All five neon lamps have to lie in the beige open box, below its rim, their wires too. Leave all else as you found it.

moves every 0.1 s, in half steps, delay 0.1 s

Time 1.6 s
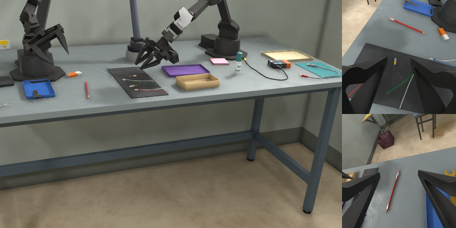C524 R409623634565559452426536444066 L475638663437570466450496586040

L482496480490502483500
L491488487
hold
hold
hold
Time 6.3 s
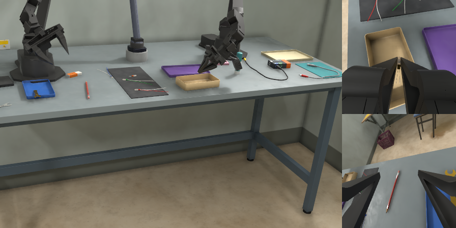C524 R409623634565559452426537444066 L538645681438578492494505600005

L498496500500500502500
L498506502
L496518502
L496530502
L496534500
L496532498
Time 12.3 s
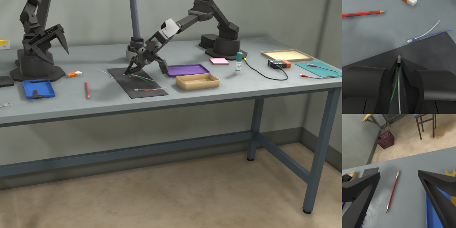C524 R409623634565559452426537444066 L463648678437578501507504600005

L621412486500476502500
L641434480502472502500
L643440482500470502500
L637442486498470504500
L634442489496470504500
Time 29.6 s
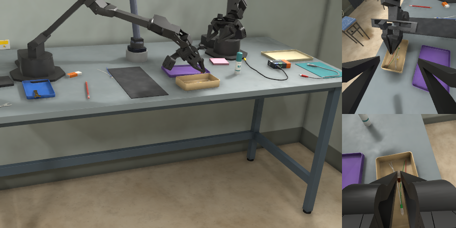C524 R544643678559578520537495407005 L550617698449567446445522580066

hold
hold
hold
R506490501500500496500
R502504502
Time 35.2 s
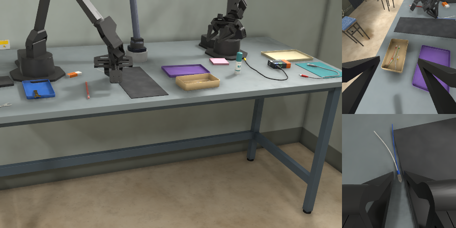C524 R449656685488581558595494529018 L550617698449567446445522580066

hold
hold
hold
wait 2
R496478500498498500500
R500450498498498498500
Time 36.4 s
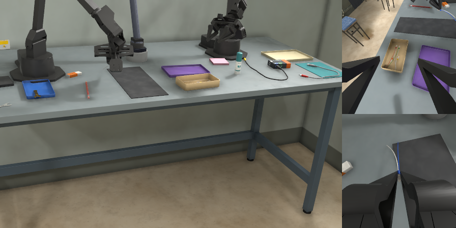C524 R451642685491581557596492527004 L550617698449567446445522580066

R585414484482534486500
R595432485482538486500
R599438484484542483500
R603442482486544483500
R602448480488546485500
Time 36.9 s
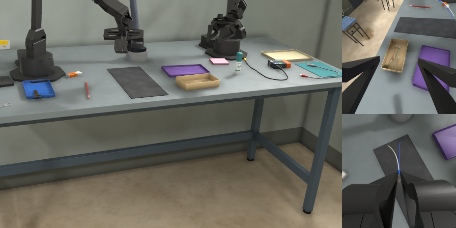C524 R466628682507587548599490502004 L550617698449567446445522580066

R604456478493546487500
R604462480495546488500
R603464482499546488500
R603466484501546490500
R605470482503546490500
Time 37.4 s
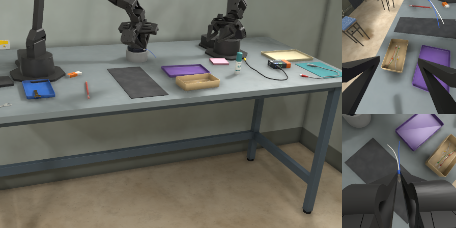C524 R484622678526589538594485469004 L550617698449567446445522580066

R606476479505546489500
R606482479507546489500
R608488479507544489500
R609492481509544489500
R609494481511544489500
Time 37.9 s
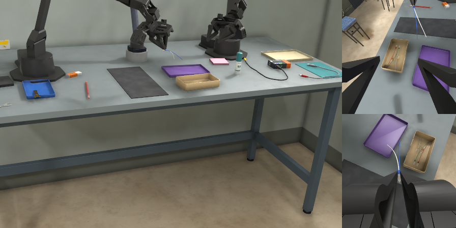C524 R504620673541586530578485439004 L550617698449567446445522580066

R607498483513544489500
R601506484515544488500
R585522485515542488500
R567538489513538491500
R547544491511530493500
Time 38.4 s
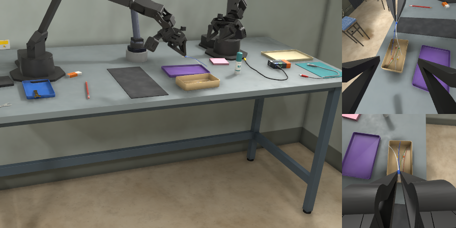C524 R523625670552582524553490416004 L550617698449567446445522580066

R530540495510522495500
R518522498
hold
hold
hold
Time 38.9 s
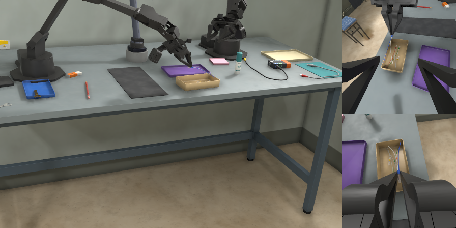C524 R528634668556580520540495409004 L550617698449567446445522580066

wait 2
R502498504500496498500
R501508506500490498500
R502530504496488504500
R506548501493490511500
R510554497491494515500
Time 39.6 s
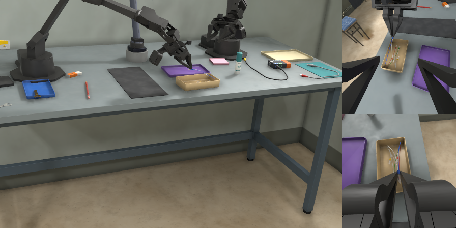C524 R528638669555581522544494411004 L550617698449567446445522580066

R516546498489498513500
R516534502491498511500
R514522503493498507510
R512506503494498503500
R512494499
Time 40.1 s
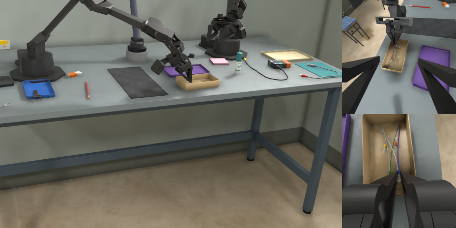C524 R529651669544588519547495412007 L550617698449567446445522580066

hold
R510480499500500496500
R510480501
hold
hold
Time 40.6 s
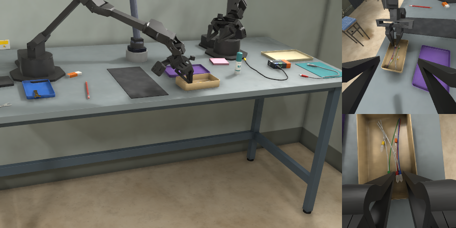C524 R529652668542589518547495412014 L550617698449567446445522580066

R512452503499500494500
R517422504499500492500
R519388506499500490500
R521358508497500488514
R517330506
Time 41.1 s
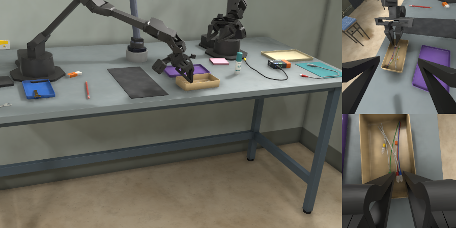C524 R529650669541589518547496412014 L550617698449567446445522580066

R508314503497500486534
R500318496
R493330489497500488529
R490352485
R490372483
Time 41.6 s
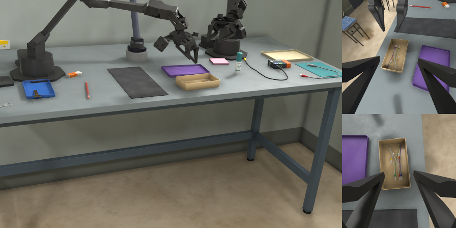C524 R530627669542589517547495412055 L550617698449567446445522580066

R495398486499502488500
hold
hold
hold
hold
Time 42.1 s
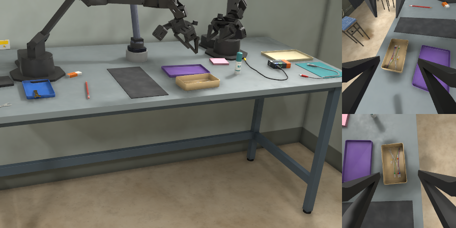C524 R529618667542589517546495412066 L550617698449567446445522580066

hold
hold
hold
hold
hold
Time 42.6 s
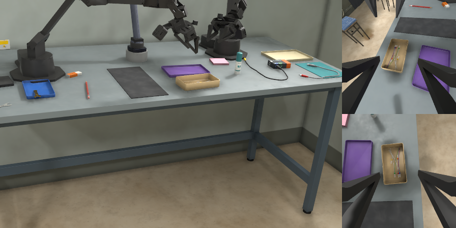C524 R529618667542589517546495412066 L550617698449567446445522580066

hold
hold
hold
hold
hold
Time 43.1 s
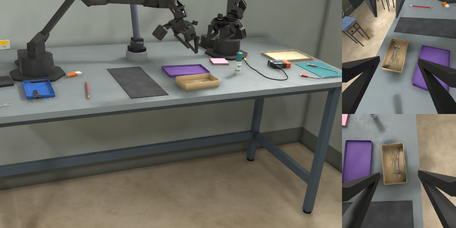C524 R529618667542589517546495412066 L550617698449567446445522580066

done
